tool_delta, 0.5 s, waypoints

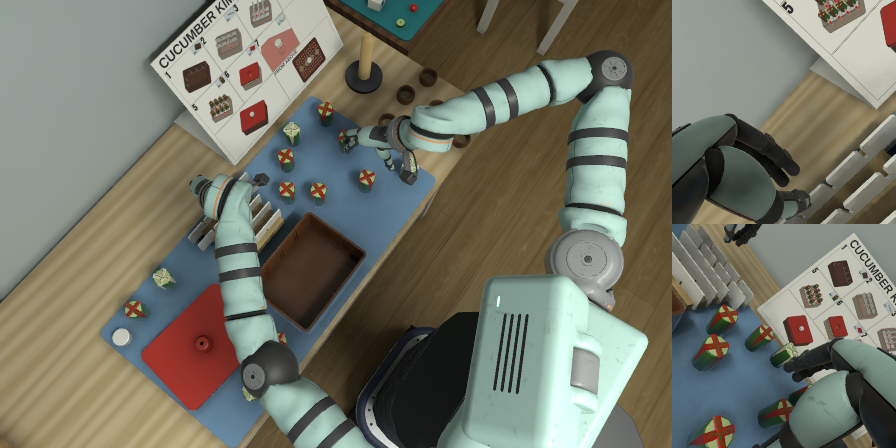R 76 943 455, 0 100 0, -89 0 46, 81, tips 13 -10 103, 18 89 104, 3 90 105. L -239 994 378, 1 100 -2, 80 -2 -61, 14, tips 13 -26 104, 18 -53 106, 4 -53 105. Base. Camera 1105, 1 95 31, 100 -1 0

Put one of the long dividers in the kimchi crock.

R500500499t500500500i500500500 L512486533502501500501t500500500 B500501500
